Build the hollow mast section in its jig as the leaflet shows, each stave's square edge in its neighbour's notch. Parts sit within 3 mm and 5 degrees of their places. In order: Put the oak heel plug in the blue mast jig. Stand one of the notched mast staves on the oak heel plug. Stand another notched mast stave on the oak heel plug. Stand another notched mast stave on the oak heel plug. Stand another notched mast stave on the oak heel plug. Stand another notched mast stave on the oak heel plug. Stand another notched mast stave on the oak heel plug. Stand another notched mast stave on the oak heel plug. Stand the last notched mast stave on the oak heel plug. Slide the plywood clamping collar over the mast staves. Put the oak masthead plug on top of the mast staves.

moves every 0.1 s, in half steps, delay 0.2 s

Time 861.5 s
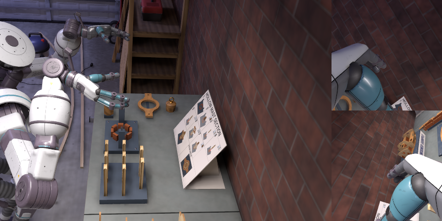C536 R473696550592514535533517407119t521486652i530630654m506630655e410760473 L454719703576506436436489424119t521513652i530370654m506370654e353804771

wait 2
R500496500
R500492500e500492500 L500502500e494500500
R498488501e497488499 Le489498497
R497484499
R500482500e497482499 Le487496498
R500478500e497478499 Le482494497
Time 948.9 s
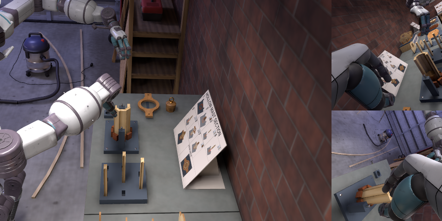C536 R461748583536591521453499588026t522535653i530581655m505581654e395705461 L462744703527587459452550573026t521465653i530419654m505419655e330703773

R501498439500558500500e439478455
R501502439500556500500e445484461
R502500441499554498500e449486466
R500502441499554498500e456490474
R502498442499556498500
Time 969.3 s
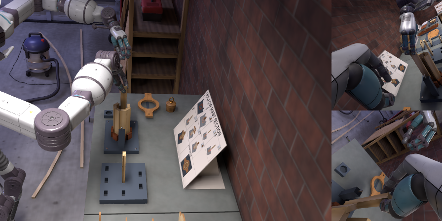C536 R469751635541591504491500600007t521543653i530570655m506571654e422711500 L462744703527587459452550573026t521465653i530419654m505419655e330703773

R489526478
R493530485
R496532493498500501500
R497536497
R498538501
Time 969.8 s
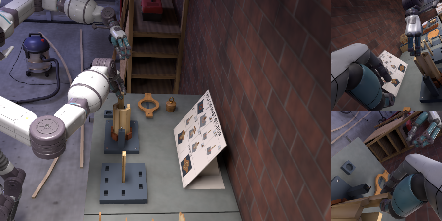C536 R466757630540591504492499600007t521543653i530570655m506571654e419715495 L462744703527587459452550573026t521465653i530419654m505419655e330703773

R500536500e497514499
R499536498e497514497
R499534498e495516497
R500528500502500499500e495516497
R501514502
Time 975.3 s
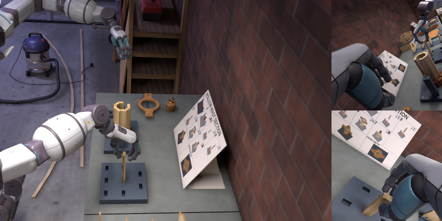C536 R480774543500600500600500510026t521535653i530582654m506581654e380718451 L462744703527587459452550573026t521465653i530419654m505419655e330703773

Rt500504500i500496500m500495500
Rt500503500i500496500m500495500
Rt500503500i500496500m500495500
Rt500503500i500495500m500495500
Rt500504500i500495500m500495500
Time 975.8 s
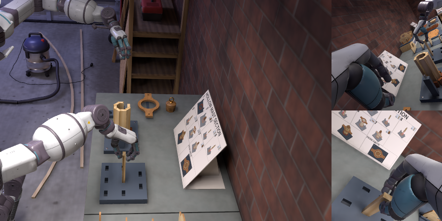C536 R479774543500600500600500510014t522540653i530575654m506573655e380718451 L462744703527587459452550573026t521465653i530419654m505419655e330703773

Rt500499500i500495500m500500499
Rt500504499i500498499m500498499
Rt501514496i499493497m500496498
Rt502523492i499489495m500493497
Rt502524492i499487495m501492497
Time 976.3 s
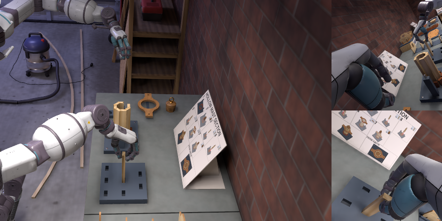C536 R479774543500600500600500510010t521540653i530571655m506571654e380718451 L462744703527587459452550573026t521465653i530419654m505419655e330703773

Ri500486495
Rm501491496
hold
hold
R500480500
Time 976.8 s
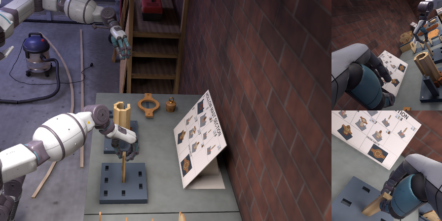C536 R480774543500600500600500510007t522543653i530571654m506570655e380718450 L462744703527587459452550573026t521465653i530419654m505419655e330703773

R500454500
R500416500
R501390502498496501500e508456499
R501376502498490501500e508448499
R501374502496484501500e509448501
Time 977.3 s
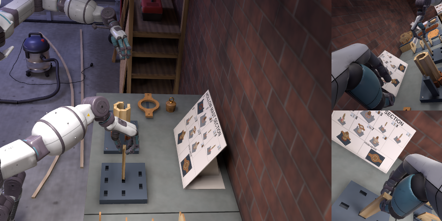C536 R479761543500600500599500510007t522543653i530571654m506570655e380715450 L462744703527587459452550573026t521465653i530419654m505419655e330703773

R501374502496480499500e510450505
R501376508496478499500e516452510
R495398531494480500500e528460520
R492424559494480500500e543468535
R490456594496478499500e552476544
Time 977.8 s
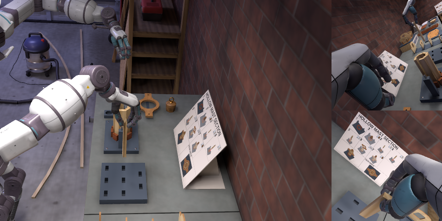C536 R479728544502600496596500526007t522543653i530571654m506570655e383702451 L462744703527587459452550573026t521465653i530419654m505419655e330703773

R488486618496478499500e562486556
R486498626495480497500e566490563
R484500627495480497500e566490569
R482502626495480497500e563492572
R482498626497478497500e561490577
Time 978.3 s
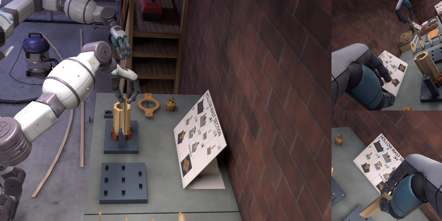C536 R476720572504600491590500545007t522543653i530571654m506570655e397696464 L462744703527587459452550573026t521465653i530419654m505419655e330703773

R484500625497478497500e557492580
R484502625497480497500e557492585
R484500625497480497500e552490588
R484502625497478497500e549492592
R483498623499478496500e542490591
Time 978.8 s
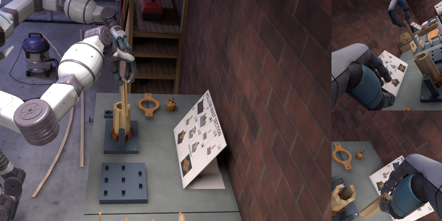C536 R472720606509599488579500561007t522543653i530571654m506570655e414693486 L462744703527587459452549573026t521465653i530419654m505419655e330703773

R482502613499480496500e537494587
R487500584499482496500
R493500551499484496500
R498502520499490498500
R499504503
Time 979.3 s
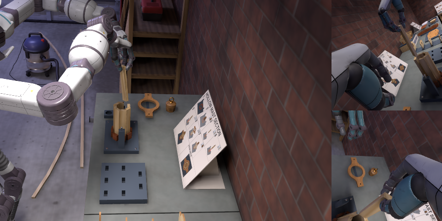C536 R468720634514598487566501575007t522543653i530571654m506570655e425691509 L462744703527587459452550573026t521465653i530419654m505419655e330703773

R499504498
R500502500502500499500
hold
hold
R499502498500498500500
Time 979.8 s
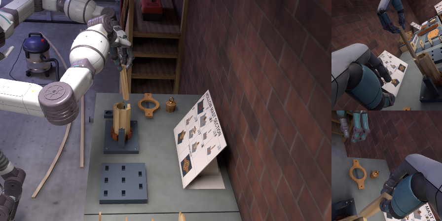C536 R468721636515598488564500577007t522543653i530571654m506570655e426691511 L462744703527587459452550573026t521465653i530419654m505419655e330703773

R499506496499496498500
R496510495499494498500
R494512496499492498500t503523492
R496510495499492498500
R497508497
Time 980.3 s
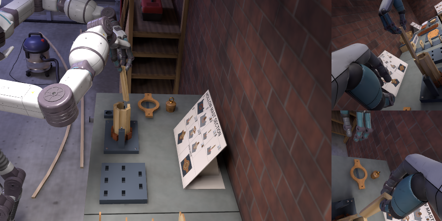C536 R467723635516598488561500579007t522543653i530571654m506570655e425692510 L462744703527587459452550573026t521465653i530419654m505419655e330703773

R497504499500498500500
R500502500
hold
hold
R498506501
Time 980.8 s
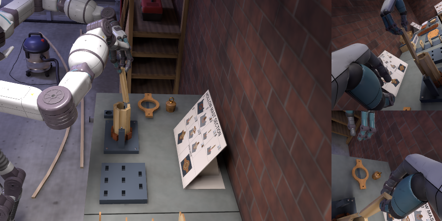C536 R467724635517598488559499581007t522543653i530571654m506570655e425694509 L462744703527587459452550573026t521465653i530419654m505419655e330703773

R498510501
R498508501
R500504500
R498502501
R498502501
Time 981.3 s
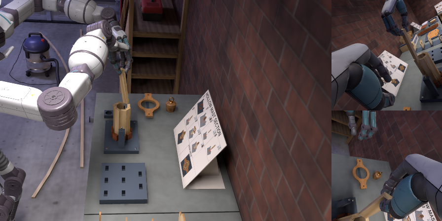C536 R467725635517598488559499581007t522543653i530571654m506570655e425695509 L462744703527587459452550573026t521465653i530419654m505419655e330703773

hold
R500504500
R500506500
R500508500
R500506500
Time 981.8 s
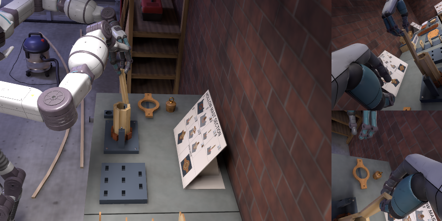C536 R466726635517598488559499581007t522543653i530571654m506570655e425695509 L462744703527587459452550573026t521465653i530419654m505419655e330703773

hold
hold
hold
R509500495504500505500
R519500488508500510500
R524504482511500513500e493516477
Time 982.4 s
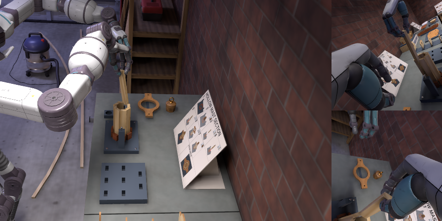C536 R466727635517598488559499581007t522543653i530571654m506570655e425696508 L462744703527587459452550573026t521465653i530419654m505419655e330703773

R525510479513500513500
R523516480511500513500
R520522483511500513500
R513530489507500508500
R506542494503502503500
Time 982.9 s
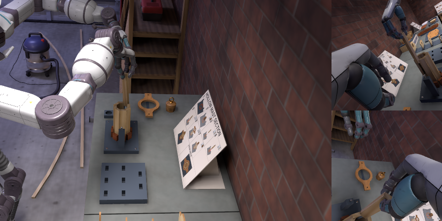C536 R472729631506600497559499581007t522543653i530571654m506570655e423701504 L462744703527587459452550573026t521465653i530419654m505419655e330703773

R502552499
R500562500
R500568500e494530494
R500568500
R500560500
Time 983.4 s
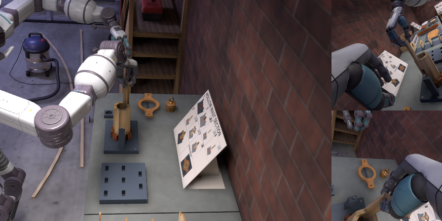C536 R473741630502600500559498580007t522543653i530571654m506570655e422710501 L462744703527587459452550573026t521465653i530419654m505419655e330703773

R499558498
R500550500
R500546500
R498544501
R500542500e497516497
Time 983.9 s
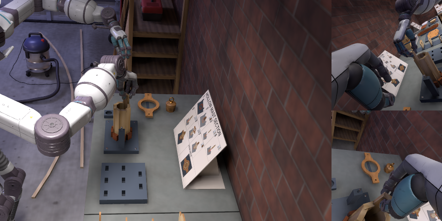C536 R474758629502600500559498580007t522543653i530571654m506570655e421718500 L462744703527587459452550573026t521465653i530419654m505419655e330703773

R500536500
R500530500
R500520500
R499514498
hold
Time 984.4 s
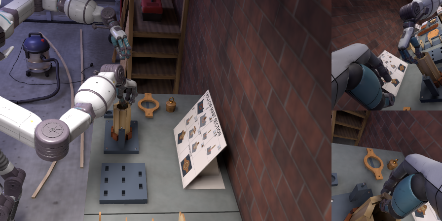C536 R473768630502600501559498580007t522543653i530571654m506570655e420723500 L462744703527587459452550573026t521465653i530419654m505419655e330703773

R500502500
hold
hold
R500502500t501512496i499493497m500496498 L509500503t500504500i500496500m500496500
Rt501500500i500499500m500499500 L521500508t500507500i500493500m500493500
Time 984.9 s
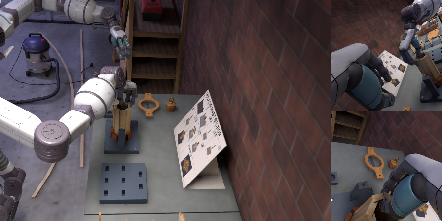C536 R473770629502600501559498580007t522543653i530571654m506570654e419724500 L462744703527587459452550573026t521465653i530419654m505419655e330703773

Rt500499500i500501500m500501500 L536500514500496500500t500510500i500490500m500490500
L550500518503490503500t501511500i500489500m500489500
Rt500500499i500501500m500501500 L554502516509478508500
Rt500499500i500501500m500502500 L553500514514466512500
Rt500496500i500505500m500506500 L544496511514462512500t500502500
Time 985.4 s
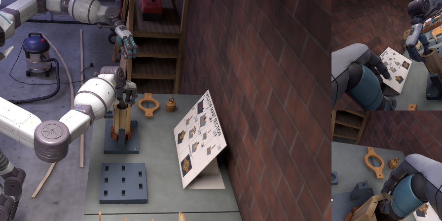C536 R473770629502600500559498580011t522541653i530573655m506571655e419724500 L471744706528588461448548571048t521476653i530407654m505407655e336703772

Rt500492500i500509499m500510499 L539494510514462512500
Rt500494500i500507500m500508500 L537496511513464513500
Rt500497500 L539498510513464513500
L542502512511462513500e535482491
R500498500 L545504511511460515500
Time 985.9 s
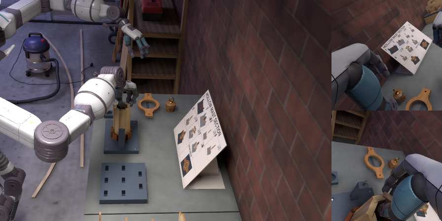C536 R473770629502600501559498580026t522534653i530581654m506581654e419724500 L482744710525595481422532553054t522479653i530405654m505404655e342702770

R500478500 L550518513511454520500
R500454500 L556540516509450522500
R502418499 L554562516507448523500
R501392497504498499500e507444496 L545580515507450523500
R499386485507494496500e500446479 L526588510506462517500
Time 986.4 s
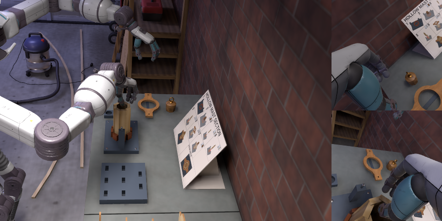C536 R473763629502600501560498580027t522534653i530581655m506581655e420722500 L495750715512599496402512519054t521479653i530405654m505404655e356699766

R500396466511492494500e487462460 L511586503504476511500e535512484
R500432429513492494500e465490429 L502586499502488506500e520516489
R503462394514492491500e443510401 L499586498e511520494
R505490372515492493500e426524389 L497588497e507524496
R506502368515492493500e419528392 L499590496e509526495
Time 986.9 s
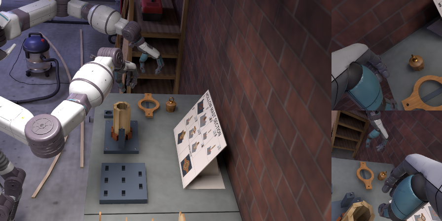C536 R474738619508599509554488583027t522534653i530581655m506581655e417712491 L500773717500600499400500494054t521479653i530405654m505404655e369701760

R507502367515492493500e412524398 L502582499e510524492
R504506370513490494500e411526407 L499582503e510524492
R506504370513490494500e410522418 L499562503
R506504368515492495500e411522428 L498542501
R505504366515492495500e414520435 L500518500
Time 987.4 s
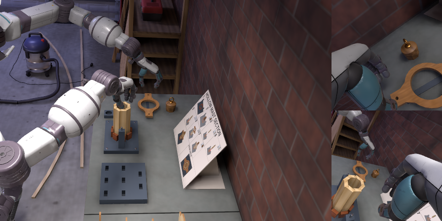C536 R475737585514596522546474585027t522534653i530581655m506581655e395718463 L500796717499600500400499494054t521479653i530405654m505404655e372708758

R505506366515490495500e420518446
R506504368515490495500e424516455
R509502371515492495500e434514465
R506508382513492496500e445516474
R505508399513492496500e460514481 L500502500
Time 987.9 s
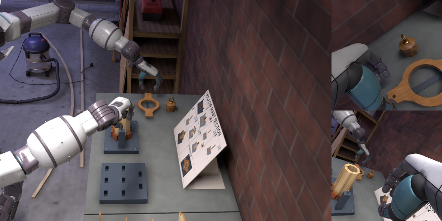C536 R477737550518591537537459583027t522534653i530581655m506581655e372723446 L500799717500600500400500494054t521479653i530405654m505404655e373710758

R504506436510494499500
R503506470506496500500
R502502493
R502502499500498500500
hold
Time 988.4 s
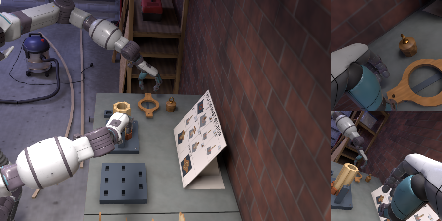C536 R477738532518587547531450581027t522534653i530581655m506581655e362726442 L500799717500600500400500494054t521479653i530405654m505404655e373710758

hold
L501514502
L501530504
L501550504500498500500
L501558504
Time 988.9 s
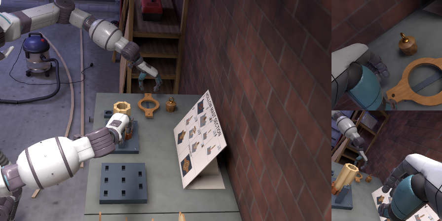C536 R478738532518587547530450581027t522534653i530581655m506581655e363726442 L500802717500600500400500494054t521479653i530405654m505404655e373710758

R500500500 L499552503
L500530500
L500512500
hold
hold
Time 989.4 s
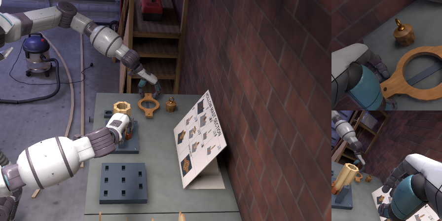C536 R478738532518587547530450581027t522534653i530581655m506581655e363726442 L500813718500600500400500493054t521479653i530405654m505404655e375715756

hold
Lt500498500i500501500m500502500
Lt500495500i500504500m500505500
Lm500505500
Lt500496500i500505500m500505500
Lt500496500i500504500m500506500
Li500504500m500506500
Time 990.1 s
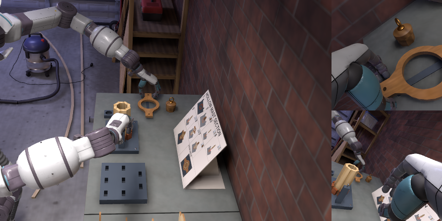C536 R478738532518587547530450581027t522534653i530581655m506581655e363726442 L500813718500600500400500493047t522476653i530408654m505408655e375715756

Lt500497500i500504500m500506500
Lt500501500i500504500m500506500
Lt500496499i500502499m500502499
Lt501484497i500508498m501504498
Lt502472493i500514496m501506497
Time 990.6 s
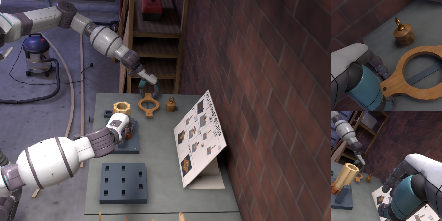C536 R478738532518587547530450581027t522534653i530581655m506581655e363726442 L500813718500600500400500493039t522474653i530413655m505416655e375715756

Lt502471492i499516496m501509497
Lt502472492i499518495m500511496
hold
Li500518496
hold
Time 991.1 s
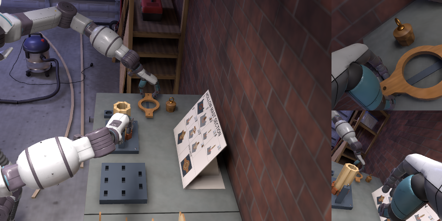C536 R478738532518587547530450581027t522534653i530581655m506581655e363726442 L500813718500600500400500493035t522470653i530414654m506415654e375715756

hold
L500480500e499486503
L500452500e492476507
L500414500e485466511
L498390501e480462515
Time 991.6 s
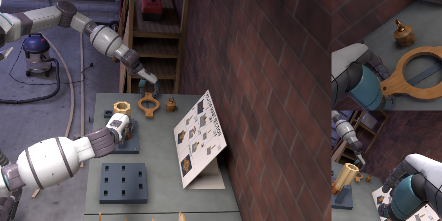C536 R478738532518587547530450581027t522534653i530581655m506581655e363726442 L500810718500600500400500493035t522470653i530414654m506416654e375714756

L500374500e481460512
L500372500e481462512
L502368499e486462509
L497378497e489468506
L496376487500498500500e494466502
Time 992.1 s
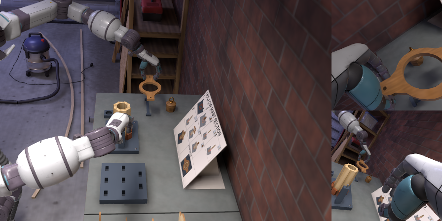C536 R478738532518587547530450581027t522534653i530581655m506581655e363726442 L500779718501600500400501493035t522471653i530414654m506416654e370704760

L488392470e496470501
L471432438e502482499
L459464406e507486496
L452486390
L448496384501498502500
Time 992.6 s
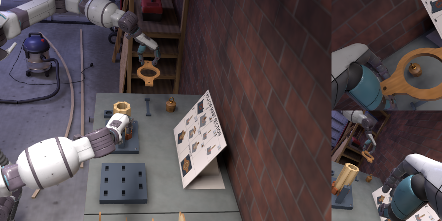C536 R477738532518587547530450581027t522534653i530581655m506581655e363726442 L495754708500600500400500492035t522471653i530414654m506416654e368697761

L445504383
L447500383e531490484
L448498384e539486477
L448500384e546492473
L448500384498498501500e552494466
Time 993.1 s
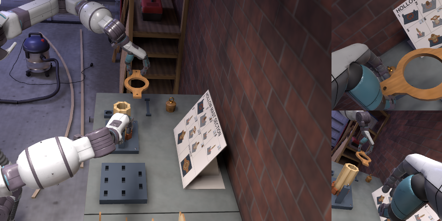C536 R478738532518587547530450581027t522534653i530581655m506581655e363726442 L481753677500600500400500491035t522471653i530414654m506416654e373695758

L449502388e555492461
L458510409
L468524435501500502500
L483536466
L496534489
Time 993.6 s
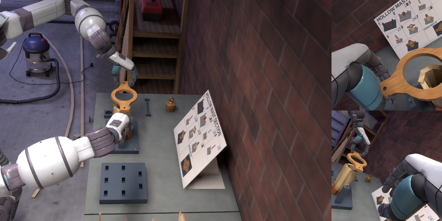C536 R478738532518587547530450581027t522534653i530581655m506581655e363726442 L469755649501600500401501490035t522471653i530414654m506416654e386694749

L501522502
hold
L500498500498500501500t503472492i500518495m500510497
hold
L500500500
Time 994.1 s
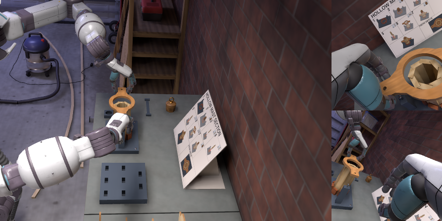C536 R478738532518587547530450581027t522534653i530581655m506581655e363726442 L467761646500600500401500490035t522471653i530414654m506416654e389697747

hold
L500504500
L502508499497500499500
L501512497497502497500
L502514499495502497500
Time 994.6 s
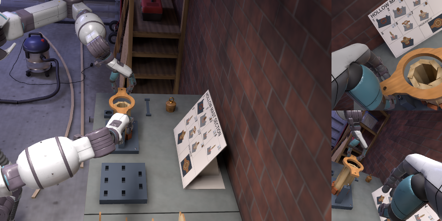C536 R478738532518587547530450581027t522534653i530581655m506581655e363726442 L467761646500600500401500490035t522471653i530414654m505416654e389697747

L500514500
L500512500e499500503
L500512500497500499500e497498503
L500512500
L501512502496500499500
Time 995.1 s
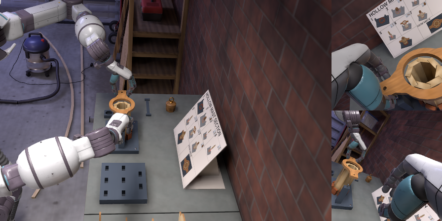C536 R478738532518587547530450581027t522534653i530581655m506581655e363726442 L468765646501600497400501491035t522471653i530414654m505416654e389699748

L499514503
L501510502
L500506500
hold
hold
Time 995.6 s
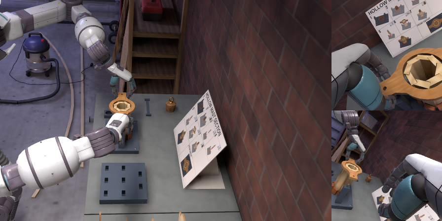C536 R478738532518587547530450581027t522534653i530581655m506581655e363726442 L468768646502600495400501491035t522471653i530414654m505416654e388700748

hold
hold
L500504500498500501500
L500512500
L500522500
L500530500497500499500
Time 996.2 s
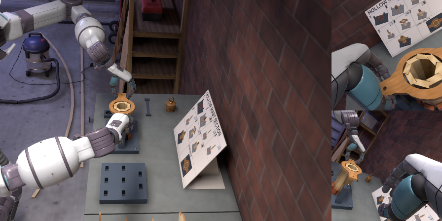C536 R478738532518587547530450581027t522534653i530581655m506581655e363726442 L468769646501600495400501491035t522471653i530414654m505416654e387700749

L500532500
L501530502496500499500
L500524500
L500516500
hold
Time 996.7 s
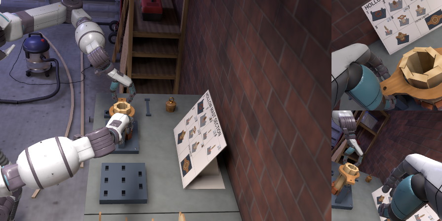C536 R478738532518587547530450581027t522534653i530581655m506581655e363726442 L468776646502600493400501491035t522471653i530414654m505416654e387704749

L500502500m501509498
hold
hold
L500500500
L500502500
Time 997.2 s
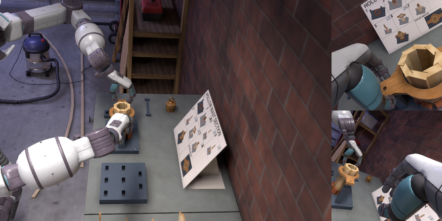C536 R478738532518587547530450581027t522534653i530581655m506581655e363726442 L468778646502600492400501491035t522470653i530414654m506416655e387706749

L500504500502498499500
L500506500e507494496
L499512498
L500516500
L500518500
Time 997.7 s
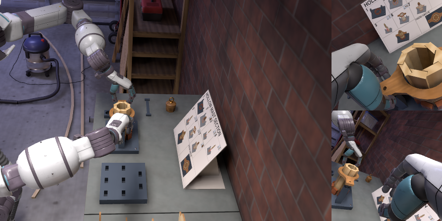C536 R478738532518587547530450581027t522534653i530581655m506581655e363726442 L468779646502600493401501490035t522470653i530414654m506416655e388705748

L500518500
L500514500
L500510500
hold
hold
